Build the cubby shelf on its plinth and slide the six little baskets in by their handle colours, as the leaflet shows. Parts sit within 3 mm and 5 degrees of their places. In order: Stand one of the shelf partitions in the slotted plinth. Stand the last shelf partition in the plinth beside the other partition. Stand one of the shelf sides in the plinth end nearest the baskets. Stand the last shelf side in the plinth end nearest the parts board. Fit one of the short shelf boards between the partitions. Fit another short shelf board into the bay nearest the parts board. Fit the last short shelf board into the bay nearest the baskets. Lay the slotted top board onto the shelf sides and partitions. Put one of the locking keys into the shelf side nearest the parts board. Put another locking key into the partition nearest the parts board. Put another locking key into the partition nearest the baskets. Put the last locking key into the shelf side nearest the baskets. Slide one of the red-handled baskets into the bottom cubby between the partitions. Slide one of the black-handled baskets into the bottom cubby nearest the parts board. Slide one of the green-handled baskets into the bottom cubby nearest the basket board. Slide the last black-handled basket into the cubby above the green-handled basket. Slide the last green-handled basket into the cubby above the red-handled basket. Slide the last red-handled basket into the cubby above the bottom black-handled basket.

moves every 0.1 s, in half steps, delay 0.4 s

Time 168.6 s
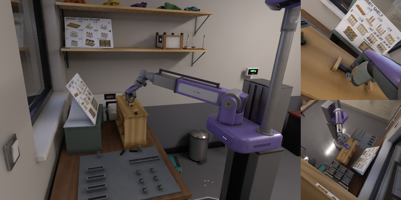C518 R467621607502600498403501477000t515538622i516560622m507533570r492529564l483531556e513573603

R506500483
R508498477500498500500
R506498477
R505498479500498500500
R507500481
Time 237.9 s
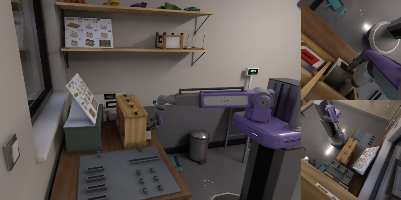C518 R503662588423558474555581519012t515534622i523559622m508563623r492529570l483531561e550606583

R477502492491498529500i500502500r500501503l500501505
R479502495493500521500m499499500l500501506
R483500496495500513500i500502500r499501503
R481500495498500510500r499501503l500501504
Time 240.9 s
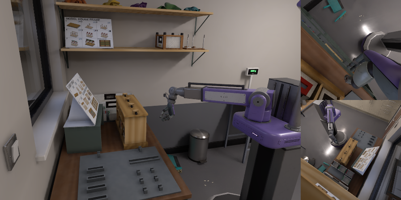C518 R529655615430559460557580519018t515531622i523564623m507564623r491531579l482532570e570600612

hold
B501498500
B503494500
B506486500
B510479500
B513471500
B516465499
B519458499
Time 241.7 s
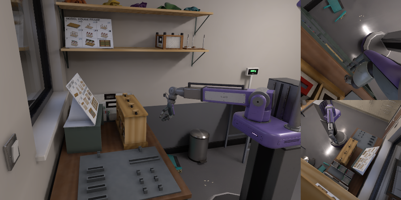C518 R528655616430559460557580519018t515531622i523564623m507564623r491531579l482532570e569600613

B522453499
B524449500
B526444500
B527440499
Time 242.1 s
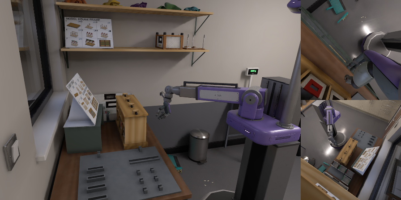C518 R520655626430559461557580519018t515531622i523564623m507564623r491531579l482532570e561600622

B529436499
B530435499
B531433499
B530433499
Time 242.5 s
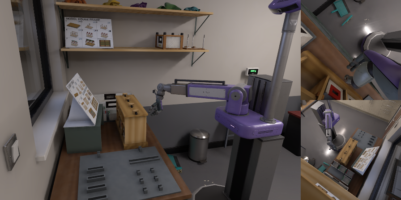C518 R505655644430559461557580519018t515531622i523564623m507564623r491531579l482532570e546600640

B530433500
B530435500
B529438499
B527440499
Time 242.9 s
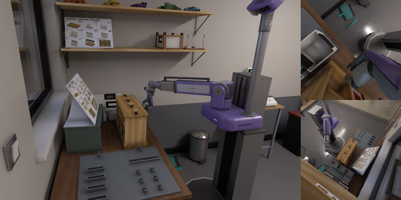C518 R486655668430559461557580519018t515531622i523564623m507564623r491531579l482532570e527600664

R500498498 B526443499
B524448499
B521453499
B518459500
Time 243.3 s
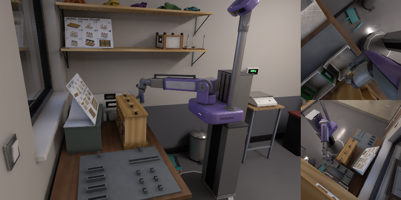C518 R466655691430559461557580519018t515531622i523564623m507564623r491531579l482532570e507600687

B516465500
B513472500
B510479500
B506486500
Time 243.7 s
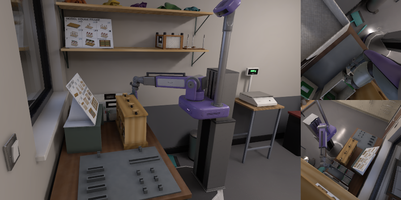C518 R450656711430560461557580519018t515531622i523564623m507564623r491531579l482532570e492600706

B503494500
hold
hold
hold
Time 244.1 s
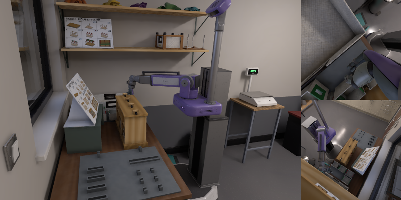C518 R442655721430560461557580519018t515531622i523564623m507564623r491531579l482532570e483600717

hold
R472500487504502493500
R443500473508502484500
R415502462515504475500
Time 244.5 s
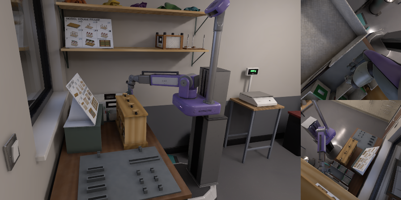C518 R441655722430559461557580519018t515531622i523564623m507564623r491531579l482532570e482600718

R400504456518504471500
R391504449518506470500
R391504449519506468500
R393504450519508468500
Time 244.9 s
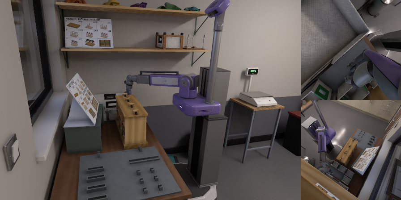C518 R435656720433564463562576520018t515531622i523564623m507564623r491531579l482532570e474599715

R399506451520508472500
R418510458516506477500
R443514471510504484500
R473510485504502491500
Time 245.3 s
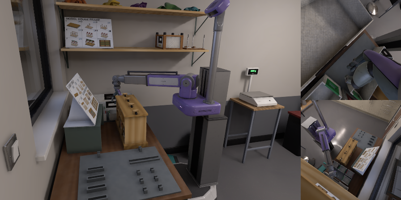C518 R415657711447581475577558527018t515531622i523564623m507564623r491531579l482532570e444598702

hold
hold
R504498501
hold
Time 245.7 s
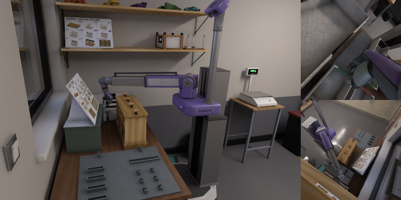C518 R398660703462591487587540528018t515531622i523564623m507564623r491531579l482532570e419601691

hold
hold
hold
R504498501
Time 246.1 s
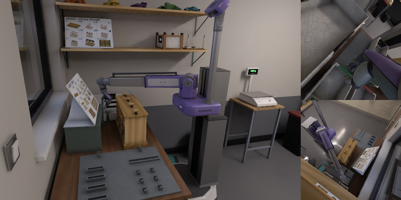C518 R397661702463592488588539528018t515531622i523564623m507564623r491531579l482532570e417601690

hold
R502498500
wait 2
R502518500
R502536500t500503500i500497500m500497500
R502544500t500506500i500494499m500494500
R500534500t500506500
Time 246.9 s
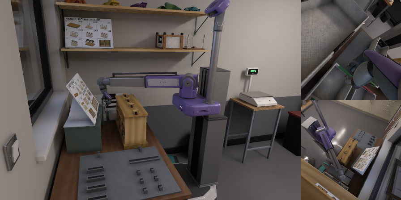C518 R397661702463592488587539528018t515531622i523564623m507564623r491531579l482532570e417601690

R502520499t500505500i500495499m500494500
Rt500505500i500496499m500494500
Rt500505500i500496499m500494500
Rt500500499i500496499m500499499
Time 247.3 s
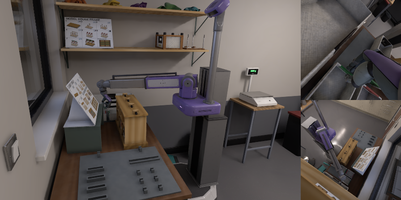C518 R397668702463592488587539528010t515534622i523560622m507560623r491531579l482532570e417607690

Ri500499500
Rt501510496i500499499m499494497r500500498
Rt502518494i499496499m499491497r500499496l501499497
Rt502522492i498493498m499489496l501499496
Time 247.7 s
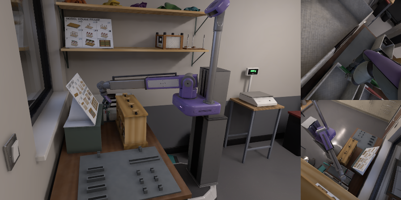C518 R397670702463592488587539528003t515537623i524555621m507555624r491531579l482532570e417609690

Rt502520492i498492498m499489495r500499496l502499496
Rr500499496l502499496
Rr500499496l501499496
Rr500499496l501499496
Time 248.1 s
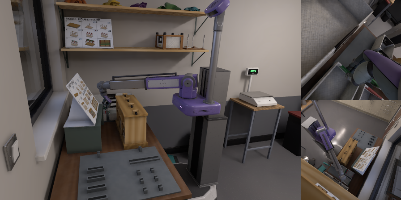C518 R397670702463592488588539528001t515539622i524555621m507554623r491531577l482532568e417609690

Rr500499496l501499496
Rr500499496
Rm498489494r500499496l500500498
R503486503r500499496
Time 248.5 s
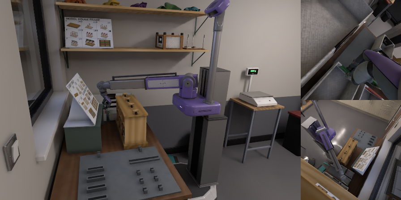C518 R397670702463592488588539528000t515539623i523554621m508553623r492530572l483530563e417609690

R510462509
R527442517500498500500r500500496l500501499
R553432528500494500500
R572432535502492500500
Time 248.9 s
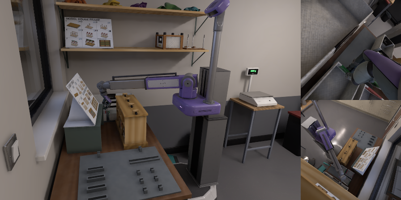C518 R397670702463592488588539528000t515539623i523554621m508553623r492528568l484530559e417609690

R584434536500492500500
R586440534500490500500
R590448537500490500500
R589456541500490500500
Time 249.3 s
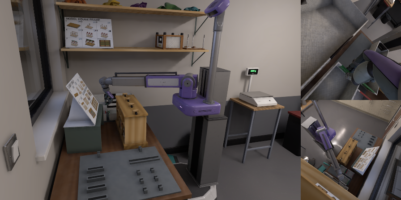C518 R404658706463592487587539531000t516539623i523554621m508553623r492528566l483531557e422601693

R590464550500490500500
R589474556500490500500
R588482560500490500500
R587488562500492500500
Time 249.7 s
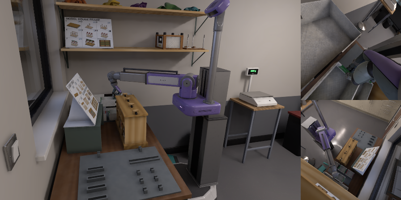C518 R422647714464592484584539536000t516539623i523554621m508553623r492528565l483531557e439590698

R589490562502492500500
R590492560505492505500
R590492558509494515500t501519491i499495498m497488494r500501498l501500500
R582492552512496518500
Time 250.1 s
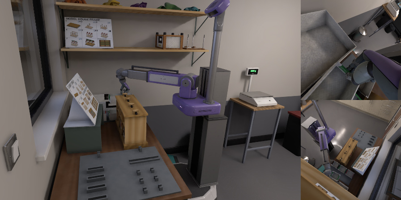C518 R439642726465592481581540542000t516539623i523554621m508553623r492528565l483531557e456585707

R563494537512498518500
R540496523509500513500
hold
hold
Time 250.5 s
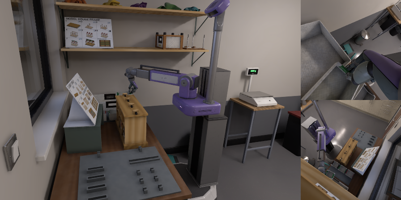C518 R457641738460590483576543548000t516539623i523554621m508553623r492529565l483531557e476584715

R500498500500500500500
hold
hold
hold
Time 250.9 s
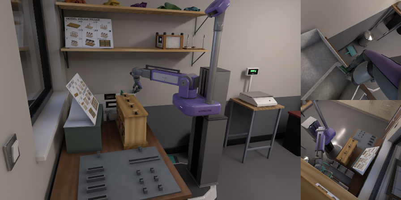C518 R464640743453587487573546550000t516539622i523554621m508553623r492529565l483531556e489584717

hold
R499500498
hold
hold
